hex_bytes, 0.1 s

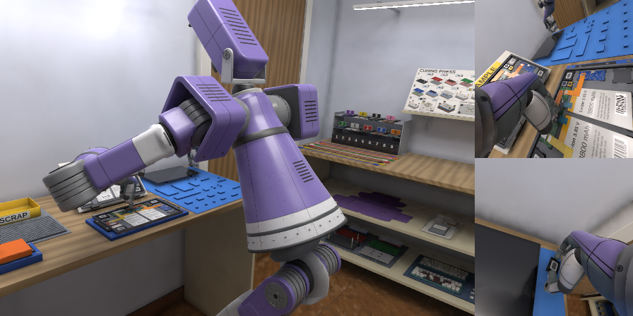R -197 490 1667, 0 100 0, -46 0 89, 17, tips 17 24 107, 17 68 108, 6 45 66, -10 41 59. L -345 485 1121, 0 100 2, 4 2 -100, 0, tips 21 -43 81, 18 -44 123, 7 -43 74, -10 -40 66. Base. Camera 1316, 1 25 97, 100 -5 0

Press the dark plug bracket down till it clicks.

8077FF806800800800FA2800800800800800800800800800800800800800800800800800800FFF8008008007F97DC803800800800800800800800800800
